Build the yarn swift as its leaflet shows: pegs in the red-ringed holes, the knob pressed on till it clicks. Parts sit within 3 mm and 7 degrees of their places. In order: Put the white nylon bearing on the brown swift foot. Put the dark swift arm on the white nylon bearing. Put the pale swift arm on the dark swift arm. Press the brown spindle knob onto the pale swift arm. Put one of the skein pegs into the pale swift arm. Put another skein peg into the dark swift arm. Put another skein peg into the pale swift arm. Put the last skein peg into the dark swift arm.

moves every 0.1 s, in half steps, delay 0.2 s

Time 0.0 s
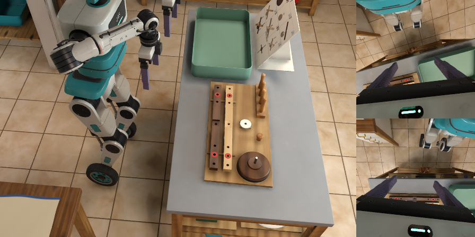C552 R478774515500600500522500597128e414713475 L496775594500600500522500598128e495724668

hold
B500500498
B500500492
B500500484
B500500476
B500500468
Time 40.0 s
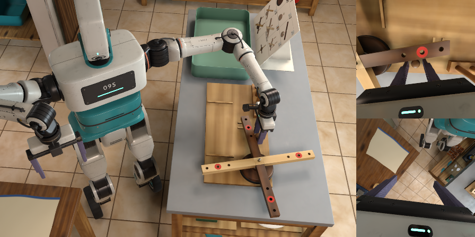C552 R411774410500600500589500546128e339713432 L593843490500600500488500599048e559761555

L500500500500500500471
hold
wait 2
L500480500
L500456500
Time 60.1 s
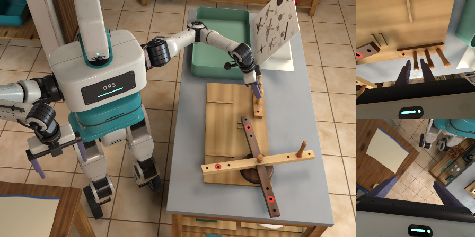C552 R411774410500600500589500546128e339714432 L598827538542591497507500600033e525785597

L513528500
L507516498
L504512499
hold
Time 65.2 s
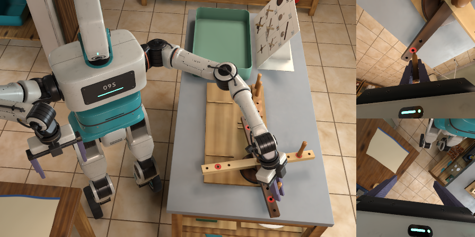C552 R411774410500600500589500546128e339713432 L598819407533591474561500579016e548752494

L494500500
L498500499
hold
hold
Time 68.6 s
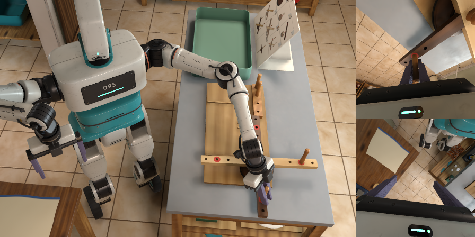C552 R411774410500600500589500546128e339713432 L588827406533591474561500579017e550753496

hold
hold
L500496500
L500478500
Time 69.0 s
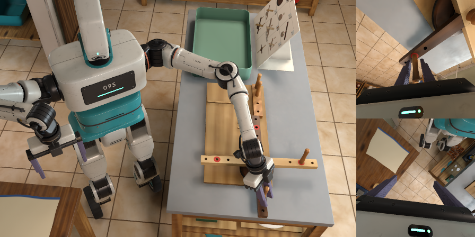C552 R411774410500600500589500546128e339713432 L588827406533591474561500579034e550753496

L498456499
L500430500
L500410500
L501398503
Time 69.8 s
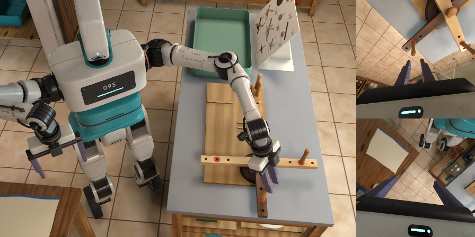C552 R411774410500600500589500546128e339713432 L588799408533591474561500579034e549742498

L511512610503488510500
L509514609505488510500
L507514606505486510500
L507516606505486510500
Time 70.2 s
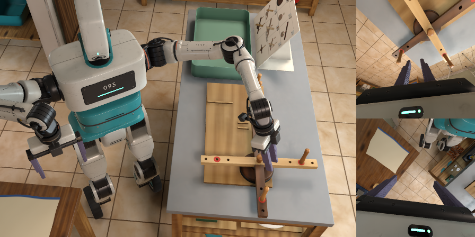C552 R411774410500600500589500546128e339713432 L590799431530593479554502584034e556739517

L509516609505488510500
L509514609505488510500
L509514609505486510500
L509514607505486510500
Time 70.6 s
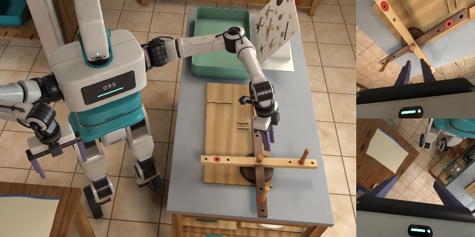C552 R411774410500600500589500546128e339714432 L592802454525595484545504589034e559744536

L509514607506488508500
L507514606506488508500
L507512606505486510500
L509514607505486510500
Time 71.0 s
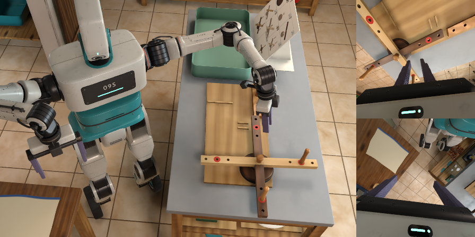C552 R411774410500600500589500546128e339714432 L594805478520597489536504593034e558752554

L509514607505488510500
L507512606506488508500
L507512606506488508500e474546544
L509512607505488510500e474546539
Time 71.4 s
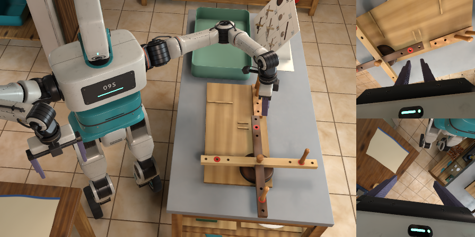C552 R411774410500600500589500546128e339714432 L596808502513599492527504596034e554762569

L507514606505486510500
L507514606506486508500e469522540
L507514606506488508500e468504542
L509512603506488508500e472492537
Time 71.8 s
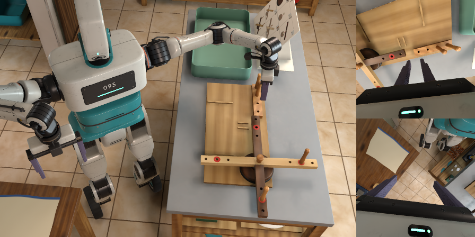C552 R411774410500600500589500546128e339713432 L597811525507600496517503599034e548771579

L508512594506488508500e474486533
L505514570504492506500e481482525
L504516544e485482520
L504512520502498501500
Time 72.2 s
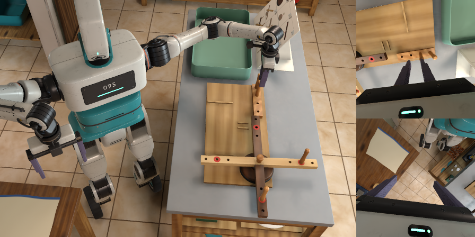C552 R411774410500600500589500546128e339713432 L599814547501600499508501600034e541771587

hold
hold
hold
hold
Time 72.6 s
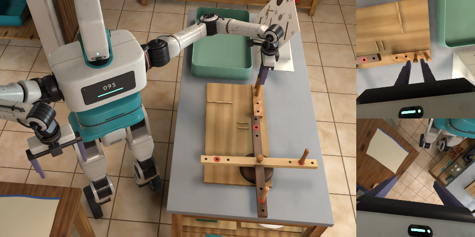C552 R411774410500600500589500546128e339714432 L600815551500600500507500600034e539769590

L500500500
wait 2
L500516500
L498534499e490488511
L498554499e487492512
L500568500
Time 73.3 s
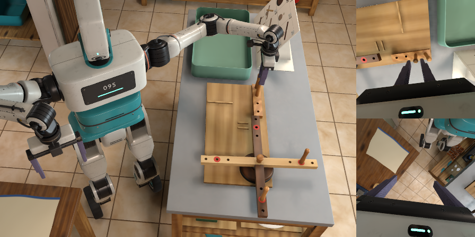C552 R411774410500600500589500546128e339714432 L600817550500600500507500600034e539769590

L500570500
L499564502
L500546500
L500530500
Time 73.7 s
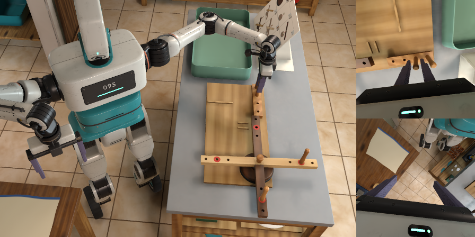C552 R411774410500600500589500546128e339713432 L599831550500600501507499600034e537768592

L500520500
L500512500
L500506500
hold
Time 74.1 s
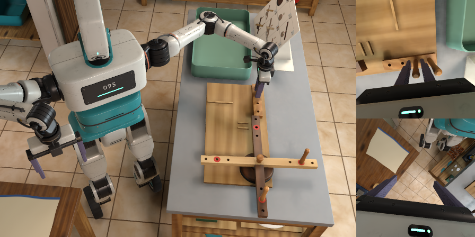C552 R411774410500600500589500546128e339713432 L599838550500600500507500600034e537768592

hold
L500500500500500500467
hold
hold
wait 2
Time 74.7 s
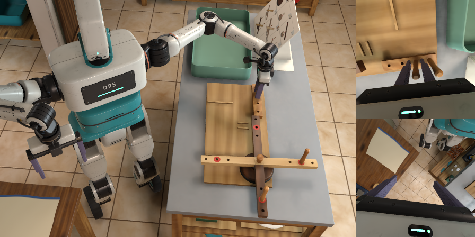C552 R411774410500600500589500546128e339713432 L599839550500600500507500600034e537767592

hold
hold
hold
L500480500e497508501
L499458497
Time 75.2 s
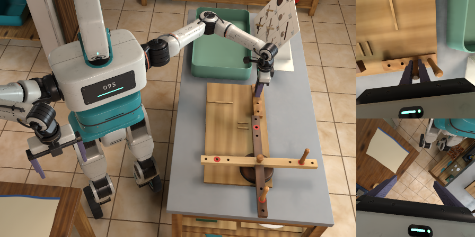C552 R411774410500600500589500546128e339713432 L599839550500600500507500600018e537767592

L490444482
L476440460500500500500
L464456434
L454478418
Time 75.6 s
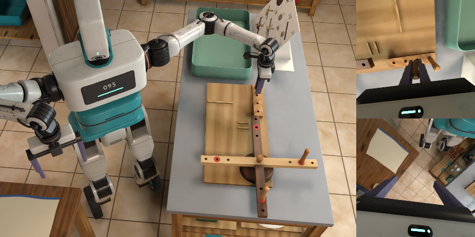C552 R411774410500600500589500546128e339713432 L598830548500600500507500600018e537768592

L451490411e523498476
L449492408e527498471
L449492408e528496469
L449492410
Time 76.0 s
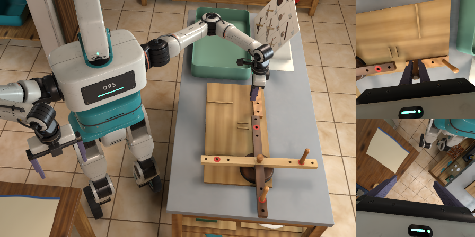C552 R411774410500600500589500546128e339713432 L588825530501600501507499600018e540767589

L449492410
L449494410
L449492410
L449492408
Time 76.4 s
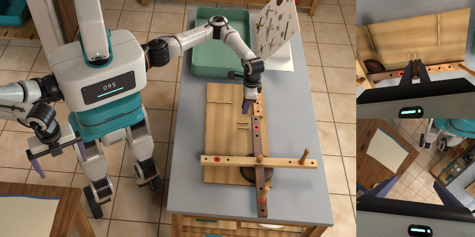C552 R411774410500600500589500546128e339713432 L576823510501600501507499600018e547765580

L451492409
L451492411
L449492410
L449492410e521478414
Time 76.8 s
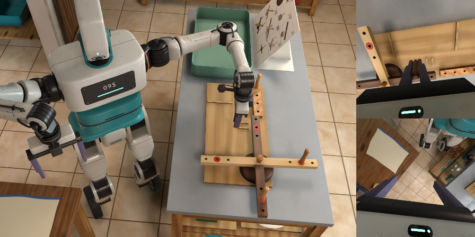C552 R411774410500600500589500546128e339713432 L565821490501600501507499600018e555761566

L451492409e517474415
L451492409
L451494415
L454496420
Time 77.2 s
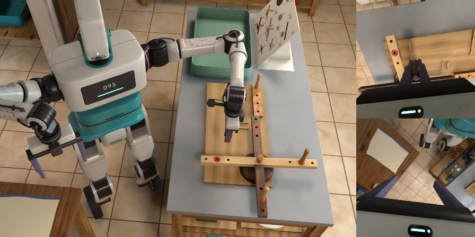C552 R411774410500600500589500546128e339713432 L552819467500600501507499600018e561755541

L466502439
L478510460
L490508482
L498502495
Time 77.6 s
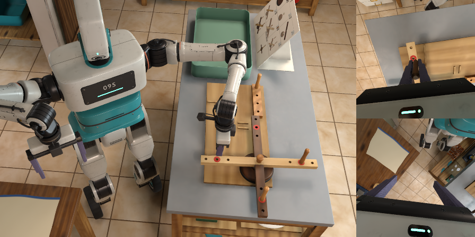C552 R411774410500600500589500546128e339713432 L545820454500600501507499600018e561754529

hold
hold
hold
hold
L500500500
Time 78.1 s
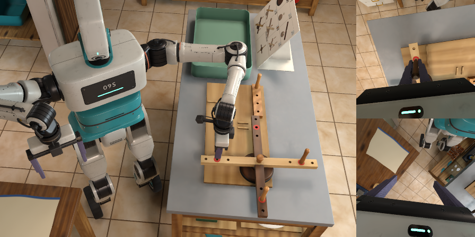C552 R411774410500600500589500546128e339713432 L544820453500600500507500600018e560754526

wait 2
L500506500
L501512503
L501514503
L502512501
L500512500
L500512500
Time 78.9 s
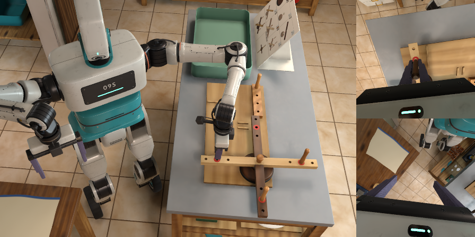C552 R411774410500600500589500546128e339713432 L544822453500600500507500600018e560755527

L500514500
L500516500
L500514500
L500512500
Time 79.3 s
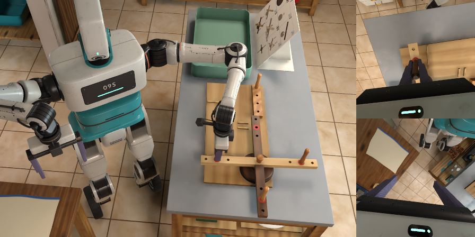C552 R411774410500600500589500546128e339713432 L544825453500600500507500600018e561756527

L499508502
L501502504
L500500506
L500500506
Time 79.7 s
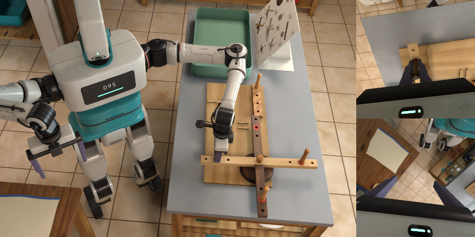C552 R411774410500600500589500546128e339713432 L544828453500600500507500600018e561757527

L501500504
hold
hold
hold
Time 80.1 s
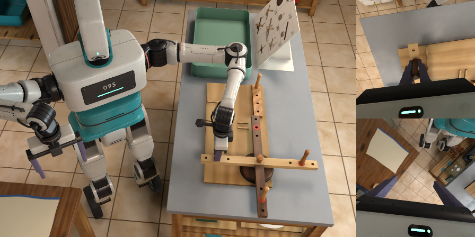C552 R411774410500600500589500546128e339713432 L544828455500600500507500600018e561757528

L500500500500500500516
hold
hold
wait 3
L500488500
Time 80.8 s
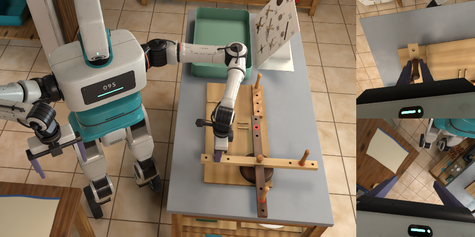C552 R411774410500600500589500546128e339713432 L544828455500600500507500600034e561757528

L500466500
L500440500
L500414500e496466499
L500398500
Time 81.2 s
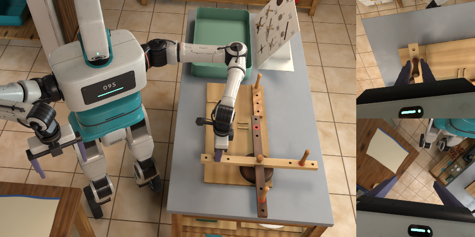C552 R411774410500600500589500546128e339713432 L544824455500600500507500600034e561756528

L501392503
L509406522
L526432552
L541466578
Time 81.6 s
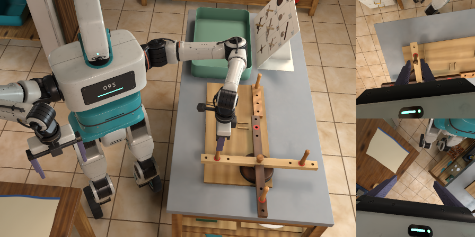C552 R411774410500600500589500546128e339714432 L545803455500600500507500600034e560749528

L546498592
L549516596
L549520596
L549520596
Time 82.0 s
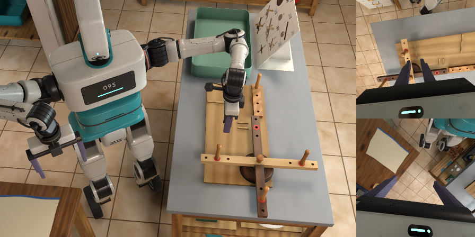C552 R411774410500600500589500546128e339714432 L552794470500600499507501600034e560750542

L551522598
L551520598
L549520596
L549520596
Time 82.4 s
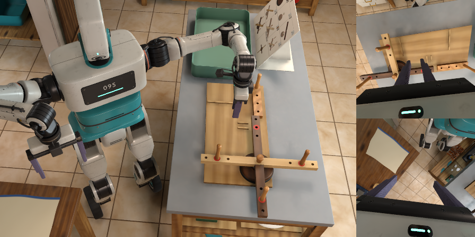C552 R411774410500600500589500546128e339714432 L565799494500600499507501600034e555760567

L549520596e463534559
L549520596e464528553
L549520596e463510551
L549520597e458496553
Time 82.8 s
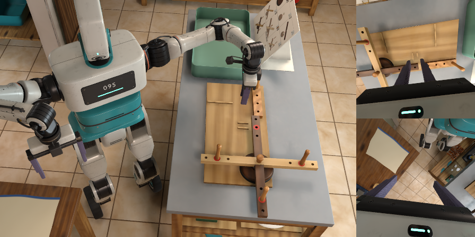C552 R411774410500600500589500546128e339714432 L575803513500600499507501600034e549765578

L549520596e460482548
Re502498501 L551520596e462470542
Re502500501 L549520596e465462534
L548518593e472466524
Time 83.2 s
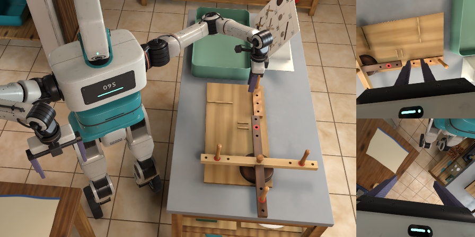C552 R411773410500600500589500546128e339713432 L586808534500600499507501600034e540765589

L549518591e485484514
L541520578
L528524554
L515518531
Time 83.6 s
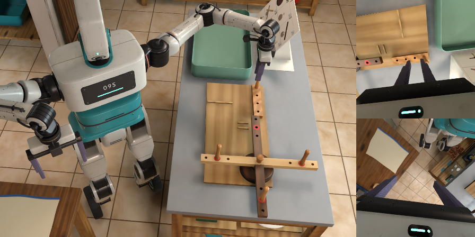C552 R411774410500600500589500546128e339713432 L596812555499600500507500600034e534759595

L507508511
hold
hold
hold
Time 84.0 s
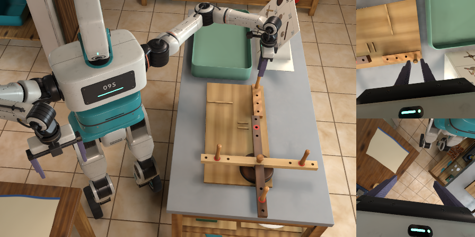C552 R411774410500600500589500546128e339713432 L600816563500600500507500600034e533759595

hold
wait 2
L498516499
L498534499
L500554500
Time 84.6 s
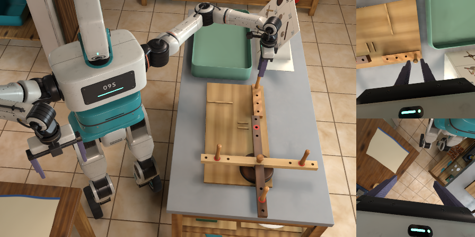C552 R411774410500600500589500546128e339713432 L601816563500600500507500600034e533759595

L500568500
L500570500e499514502
L500562500
L501546498
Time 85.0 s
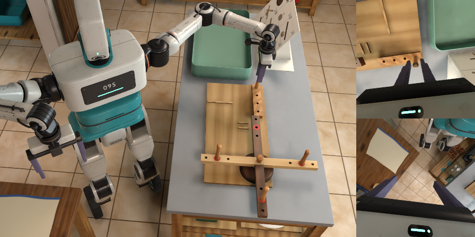C552 R411774410500600500589500546128e339713432 L600827563500600500507500600034e533759596

L500530500
L500520500
L500514500
hold
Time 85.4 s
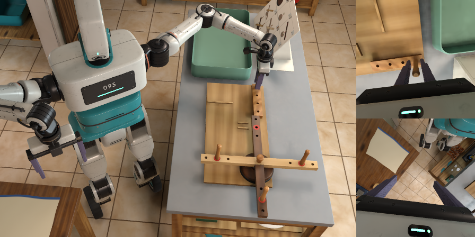C552 R411774410500600500589500546128e339713432 L601837563500600500507500600034e533761595

hold
L500500500500500500467
hold
hold
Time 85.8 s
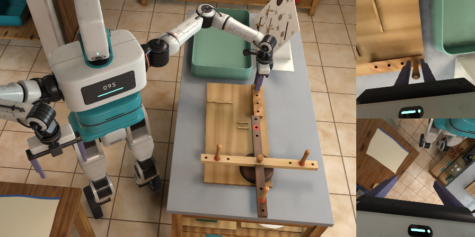C552 R411774410500600500589500546128e339713432 L601839563500600500507500600034e534761595

hold
hold
hold
L500478500
L498458495
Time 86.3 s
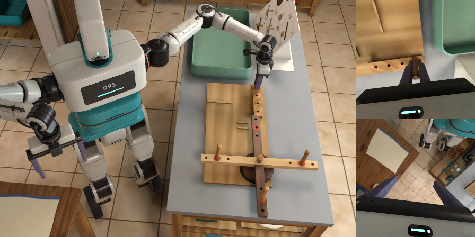C552 R411774410500600500589500546128e339713432 L601839563500600500507500600018e534761595

L492454468
L490460433e518502485
L489470411e528504476
L487478402e535502468
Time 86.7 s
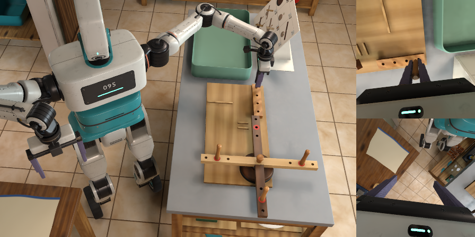C552 R411774410500600500589500546128e339713432 L599831558500600500507500600018e533760595

L485480397e536502464
L483482397
L485482397
L485482397
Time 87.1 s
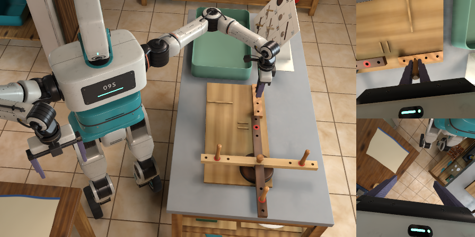C552 R411774410500600500589500546128e339713432 L596826536500600500507500600018e541760589

L485482397
L485482397
L486482402
L487486409
